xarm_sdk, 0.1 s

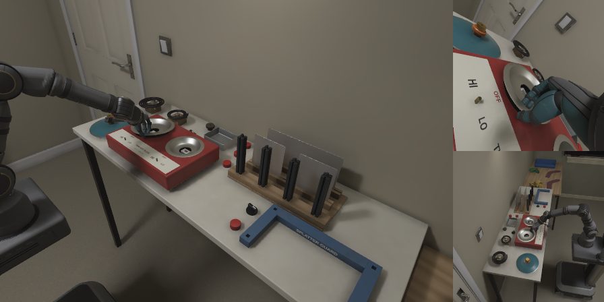R 561 27 972, 13 7 -99, 86 49 15, 13, tips 11 23 105, 17 48 104, 4 50 104. Base. Camera 48 -835 1543, 63 53 -56, 66 -75 2
arm.set_servo_cartesian([561.4, 27.0, 971.7, 171.6, -0.1, 119.4])
arm.set_gripper_position(139)
arm.move_thumb(11.2, 23.0, 105.3)
arm.move_index(17.4, 47.8, 103.8)
arm.move_middle(3.7, 49.9, 104.0)
base.move(0.0, 0.0, 0.0)

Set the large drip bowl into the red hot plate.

arm.set_servo_cartesian([556.2, 24.6, 972.4, 173.9, -0.3, 119.5])
arm.set_gripper_position(248)
arm.move_thumb(12.2, 17.0, 104.3)
arm.move_index(17.4, 58.8, 104.8)
arm.move_middle(3.7, 59.9, 104.1)
base.move(-0.1, 0.1, 0.0)
